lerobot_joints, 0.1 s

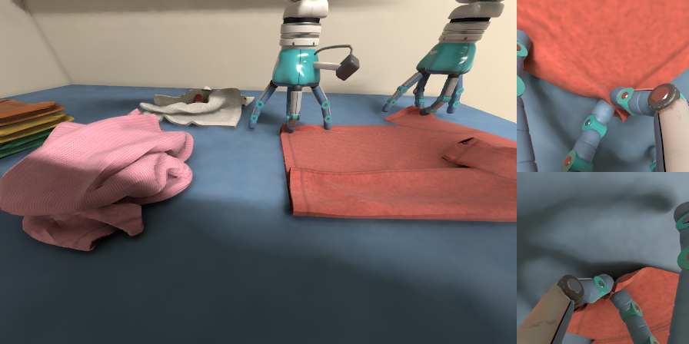R joints 77 37 -54 43 74 -92 -168, 635 -304 20, 0 1 -100, -99 -11 0, 0, tips 0 3 120, 75 0 122, 0 17 120, -76 0 122. L joints 101 19 -96 68 -74 71 -108, 507 0 13, 0 0 -100, -99 -11 0, 0, tips 0 17 121, 76 0 121, 0 4 122, -76 0 122. Torso joints 345. Base. Head 9 37. Camera 165 13 148, 79 12 -61, 15 -99 0
{"right_j1.pos": 77.3, "right_j2.pos": 36.7, "right_j3.pos": -54.4, "right_j4.pos": 42.8, "right_j5.pos": 74.0, "right_j6.pos": -91.9, "right_j7.pos": -167.7, "right_grip.pos": 0, "right_thumb_x.pos": 0.0, "right_thumb_y.pos": 2.9, "right_thumb_z.pos": 119.9, "right_index_x.pos": 75.1, "right_index_y.pos": 0.0, "right_index_z.pos": 122.2, "right_middle_x.pos": 0.0, "right_middle_y.pos": 16.6, "right_middle_z.pos": 120.4, "right_ring_x.pos": -75.7, "right_ring_y.pos": 0.0, "right_ring_z.pos": 121.6, "left_j1.pos": 101.2, "left_j2.pos": 18.9, "left_j3.pos": -96.3, "left_j4.pos": 67.9, "left_j5.pos": -73.7, "left_j6.pos": 71.4, "left_j7.pos": -108.3, "left_grip.pos": 0, "left_thumb_x.pos": 0.0, "left_thumb_y.pos": 16.7, "left_thumb_z.pos": 121.1, "left_index_x.pos": 75.6, "left_index_y.pos": 0.0, "left_index_z.pos": 121.4, "left_middle_x.pos": 0.0, "left_middle_y.pos": 4.1, "left_middle_z.pos": 121.6, "left_ring_x.pos": -75.6, "left_ring_y.pos": 0.0, "left_ring_z.pos": 121.7, "t1.pos": 345.2, "forward.pos": 0.0, "left.pos": 0.0, "turn_left.pos": 0.0, "pan.pos": 8.5, "tilt.pos": 37.2}

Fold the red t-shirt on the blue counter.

{"right_j1.pos": 77.2, "right_j2.pos": 39.5, "right_j3.pos": -53.5, "right_j4.pos": 48.1, "right_j5.pos": 74.6, "right_j6.pos": -94.2, "right_j7.pos": -165.2, "right_grip.pos": 0, "right_thumb_x.pos": 0.0, "right_thumb_y.pos": 22.7, "right_thumb_z.pos": 101.9, "right_index_x.pos": 75.5, "right_index_y.pos": 0.0, "right_index_z.pos": 121.8, "right_middle_x.pos": 0.0, "right_middle_y.pos": -15.3, "right_middle_z.pos": 97.3, "right_ring_x.pos": -76.6, "right_ring_y.pos": 0.0, "right_ring_z.pos": 121.5, "left_j1.pos": 101.7, "left_j2.pos": 19.2, "left_j3.pos": -96.1, "left_j4.pos": 68.7, "left_j5.pos": -73.5, "left_j6.pos": 71.7, "left_j7.pos": -107.8, "left_grip.pos": 0, "left_thumb_x.pos": 0.0, "left_thumb_y.pos": -6.3, "left_thumb_z.pos": 106.1, "left_index_x.pos": 75.0, "left_index_y.pos": 0.0, "left_index_z.pos": 121.7, "left_middle_x.pos": 0.0, "left_middle_y.pos": 35.2, "left_middle_z.pos": 89.8, "left_ring_x.pos": -75.2, "left_ring_y.pos": 0.0, "left_ring_z.pos": 121.9, "t1.pos": 345.3, "forward.pos": 0.2, "left.pos": 0.0, "turn_left.pos": 0.0, "pan.pos": 8.5, "tilt.pos": 37.2}
